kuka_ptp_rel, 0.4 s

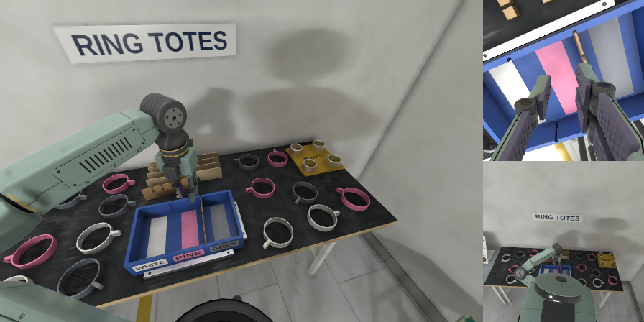R joints -71 103 72 120 70 98 -32, 614 57 136, 0 0 -100, -35 -94 0, 26. Torso joints 608. Base. Head -13 40. Camera 239 -19 547, 75 -17 -64, -22 -97 0

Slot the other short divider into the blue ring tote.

PTP_REL {A1 2.80, A2 -0.59, A3 4.76, A4 -11.96, A5 4.28, A6 -0.43, A7 37.45}
SET_torso({t1 -1.4})
